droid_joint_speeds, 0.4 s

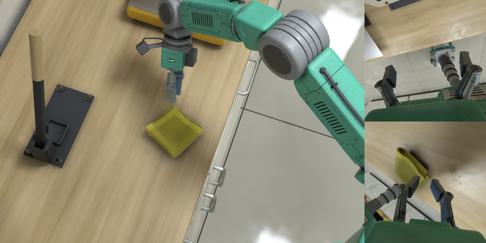R joints 122 21 -10 67 23 -75 -36, 560 -420 54, -16 51 -84, 1 -85 -52, 26. L joints 153 16 39 83 -29 -84 35, 496 187 349, 0 0 -100, 0 -100 0, 116. Torso joints 239. Base. Camera 321 190 1377, 13 -38 -92, -93 -37 2

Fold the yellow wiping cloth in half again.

[-0.16, -0.09, 0.15, -0.28, -0.32, -0.25, -0.56, 0.78, 0.00, 0.00, 0.00, 0.00, 0.00, 0.00, 0.00, 0.00, 0.000, 0.000, 0.000, 0.000]
